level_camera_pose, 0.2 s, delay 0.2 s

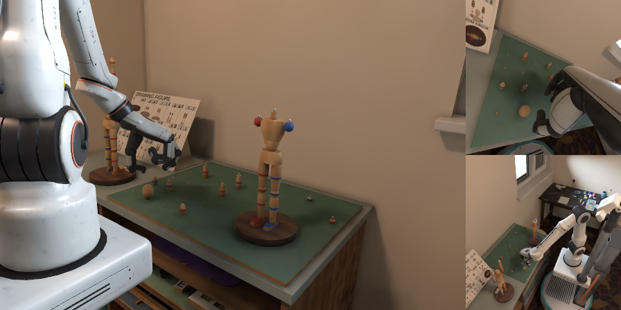R -217 333 908, 2 100 0, 91 -2 41, 26, tips 23 34 154, 23 99 156, 9 62 105, -14 57 94, -30 55 85. Base. Camera 435, 1 29 96, 100 -4 0
R446583477502600500591498541026t500500500i500500500m500500500r500500500l500500500 B500500500

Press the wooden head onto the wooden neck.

R440594479500600500594500533026t500500501i500499500l501500500
